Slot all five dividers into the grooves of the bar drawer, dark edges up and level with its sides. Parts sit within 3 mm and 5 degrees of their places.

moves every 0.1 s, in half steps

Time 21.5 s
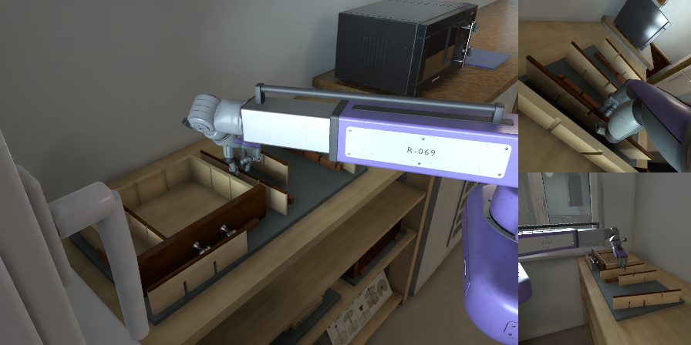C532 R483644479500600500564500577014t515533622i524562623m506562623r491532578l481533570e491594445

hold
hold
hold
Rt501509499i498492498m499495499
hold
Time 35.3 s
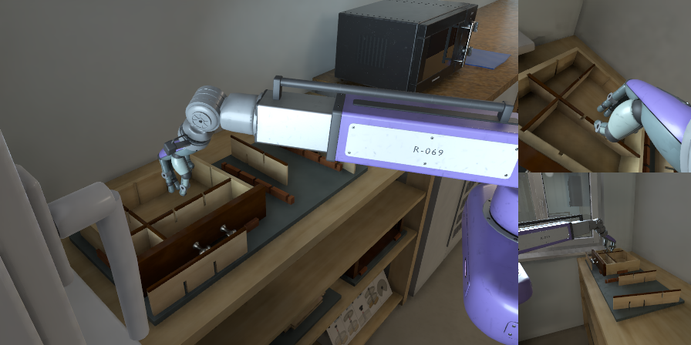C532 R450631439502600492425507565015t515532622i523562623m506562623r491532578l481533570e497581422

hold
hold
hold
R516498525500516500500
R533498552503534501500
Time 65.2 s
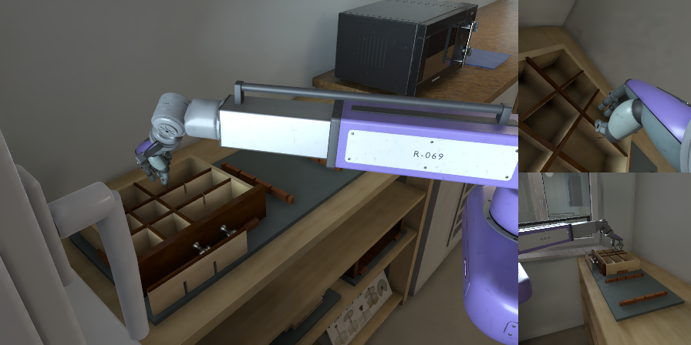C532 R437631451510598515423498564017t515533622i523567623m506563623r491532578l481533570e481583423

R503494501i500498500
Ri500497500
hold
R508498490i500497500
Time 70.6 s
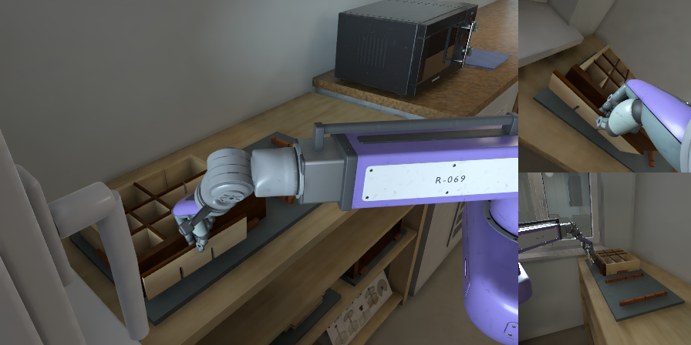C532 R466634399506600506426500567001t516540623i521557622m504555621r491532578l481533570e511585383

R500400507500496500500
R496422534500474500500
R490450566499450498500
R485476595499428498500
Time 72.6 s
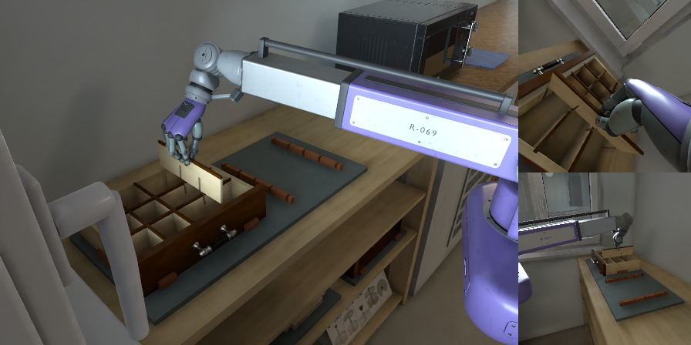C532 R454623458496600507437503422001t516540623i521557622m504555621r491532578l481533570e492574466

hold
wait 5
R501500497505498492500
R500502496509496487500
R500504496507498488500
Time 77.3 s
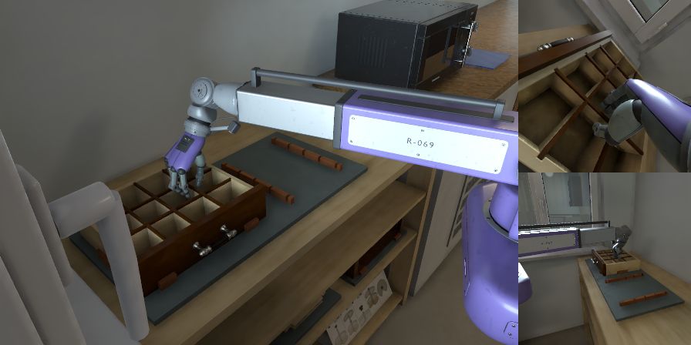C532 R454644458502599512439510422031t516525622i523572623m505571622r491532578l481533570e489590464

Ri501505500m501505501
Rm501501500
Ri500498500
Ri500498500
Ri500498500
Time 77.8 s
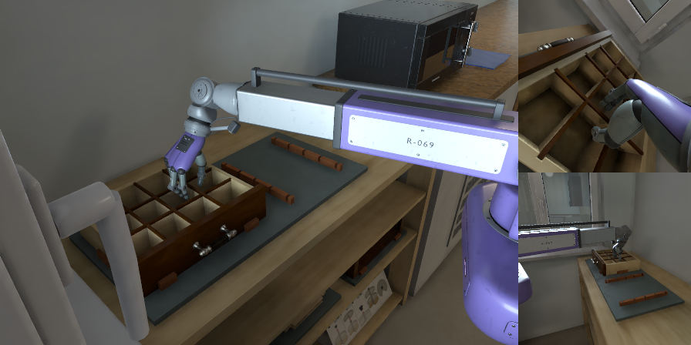C532 R454644458502599512439510422040t515520622i524576623m506575623r491532578l481533570e489590464

R503496501
hold
R503494501
hold
R502482499
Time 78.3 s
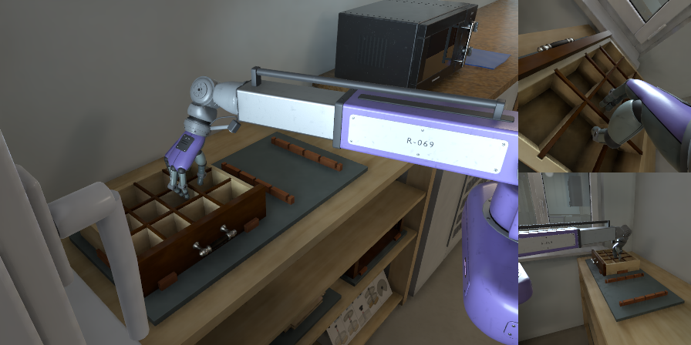C532 R454643458502599512439510422040t515520622i523575623m506575623r491532578l481533570e489590464

R502458499
R514430500501500502500
R540416500
R565418501502500503500
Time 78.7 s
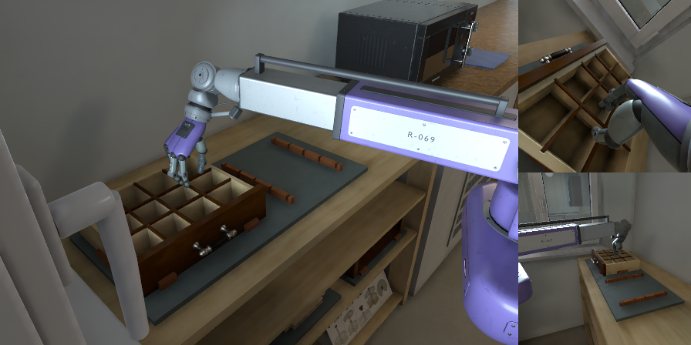C532 R455635458501599512439510422040t515520622i523575623m506575623r491532578l481533570e492581463

R578436502
R568460502
R539482501
hold
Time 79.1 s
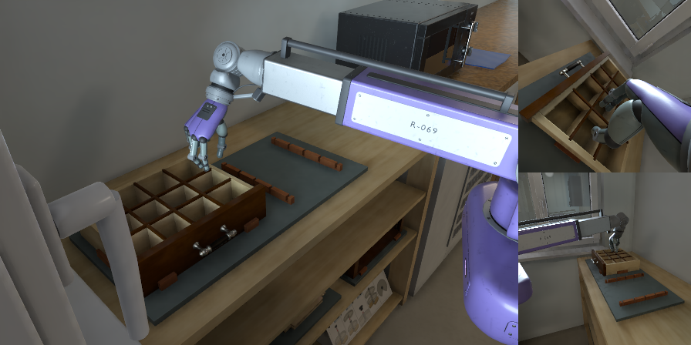C532 R468624458500599513438510422040t515520622i523575623m506575623r491532578l481533570e504574462

R500498500
hold
hold
hold
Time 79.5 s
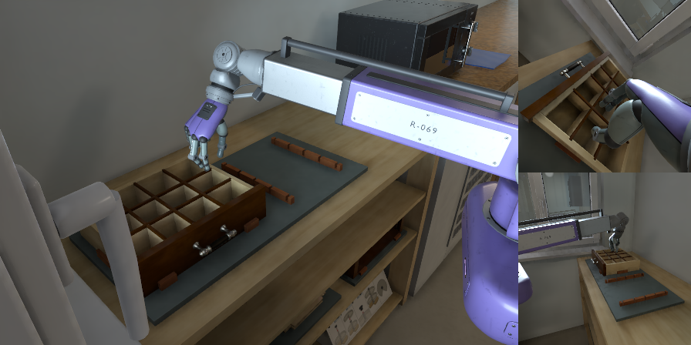C532 R468624458500599513439510422040t515520622i523575623m506575623r491532578l481533570e503573462

hold
hold
R503498501
hold
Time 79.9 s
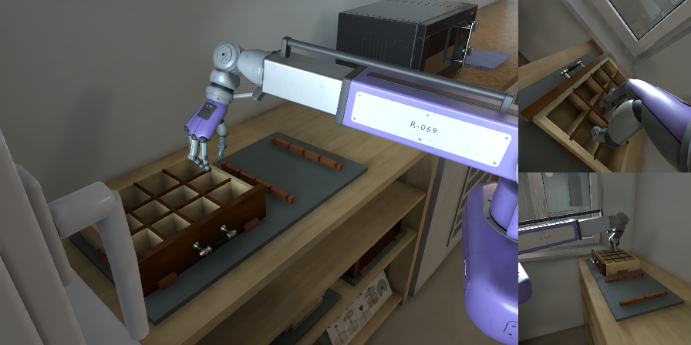C532 R468624458500599513439510422040t515520622i523575623m506575623r491532578l481533570e503573462

hold
hold
hold
hold
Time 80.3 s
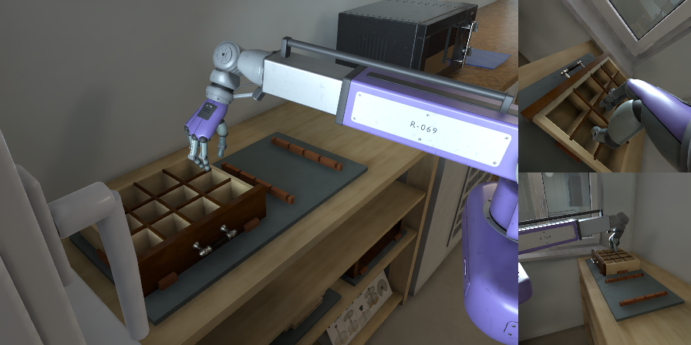C532 R468624458500599513439510422040t515520622i523575623m506575623r491532578l481533570e503573462

done
